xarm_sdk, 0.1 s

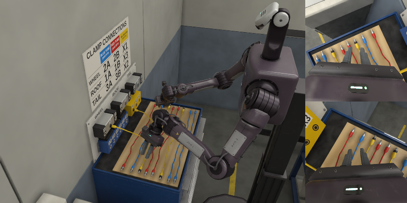R 572 -199 77, 30 -49 -82, -85 -53 0, 24. L 535 251 100, 25 44 -86, 86 -50 -1, 24. Base. Camera 233 1131 1085, 23 -78 -58, -96 -29 0
right.set_servo_cartesian([572.1, -198.6, 77.1, 179.9, -35.1, -57.9])
right.set_gripper_position(182)
left.set_servo_cartesian([535.4, 251.4, 100.4, -179.3, -30.3, 59.5])
left.set_gripper_position(182)
base.move(0.0, 0.0, 0.0)

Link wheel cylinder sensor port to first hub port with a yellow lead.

right.set_servo_cartesian([590.1, -214.3, 70.2, 179.8, -35.1, -66.9])
left.set_servo_cartesian([532.7, 261.7, 83.4, -179.3, -30.2, 68.9])
base.move(0.2, 0.0, 0.0)
